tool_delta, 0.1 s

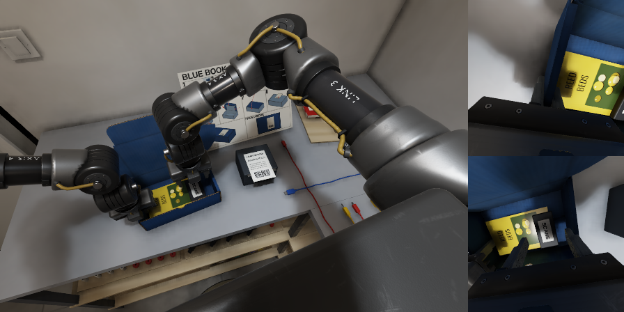R -127 574 345, -7 98 17, 92 0 39, 73. L -291 648 270, -9 98 20, 92 0 40, 9. Base. Camera 669, 0 80 60, 100 0 0

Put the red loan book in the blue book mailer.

R521540469505507516537 L500500501500501500491 B500500500
